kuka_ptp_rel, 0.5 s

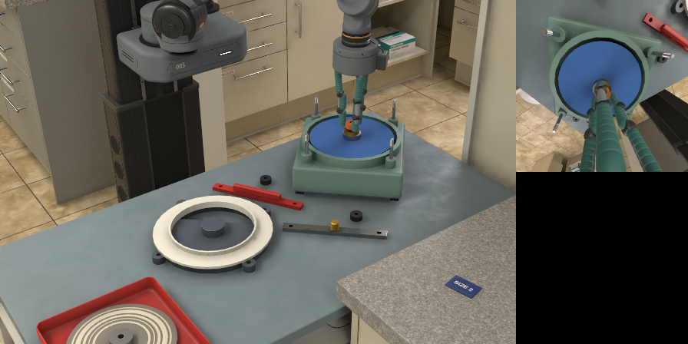R joints 15 -57 40 91 -15 57 18, 516 232 135, -1 0 -100, 15 -99 0, 29. Torso joints 805. Base. Camera 1741 -799 993, -72 45 -53, 55 84 -3

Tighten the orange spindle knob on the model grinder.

PTP_REL {A1 -0.93, A2 1.19, A3 -0.56, A4 1.42, A5 0.47, A6 -1.42, A7 64.56}
GRIP(23.6)
